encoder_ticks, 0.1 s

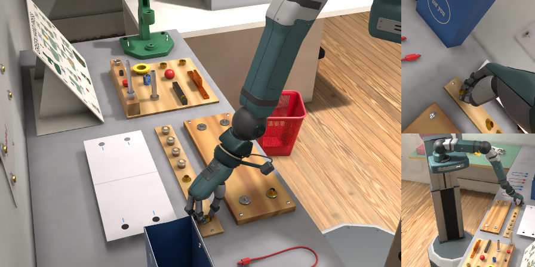R joints -65 84 76 -17 0, 306 560 4, 0 0 -100, 43 91 0, 9, tips 15 35 125, 24 58 126, 6 60 125. Torso joints 872. Base. Camera -135 1216 811, 46 -66 -59, -82 -57 0
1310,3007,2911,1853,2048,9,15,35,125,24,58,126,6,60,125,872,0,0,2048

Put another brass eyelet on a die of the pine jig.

1310,2967,2956,1846,2048,0,15,40,123,23,56,125,6,58,124,873,0,0,2048
